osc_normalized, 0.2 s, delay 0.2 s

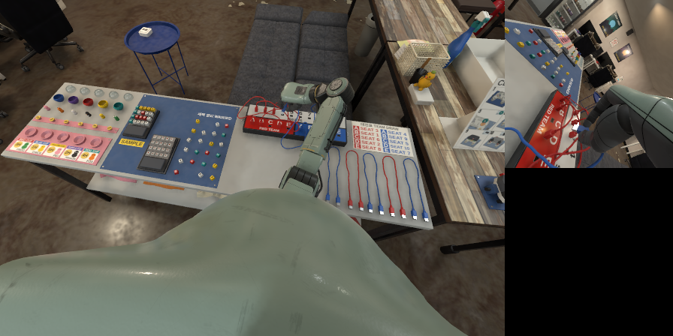R 751 21 150, 37 20 -91, 12 96 25, 2, tips 21 40 149, 22 68 151, 8 54 76, -13 52 67. Base. Camera 93 15 801, 45 11 -88, 23 -97 0

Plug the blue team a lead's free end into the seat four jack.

[0.101, 0.004, -0.089, -0.026, -0.080, 0.042, 1.00, 0.000, 0.000, 0.000, 0.000, 0.000, 0.000, 0.000, 0.000, 0.000, 0.000, 0.000, 0.000, 0.000, 0.000, 0.000]
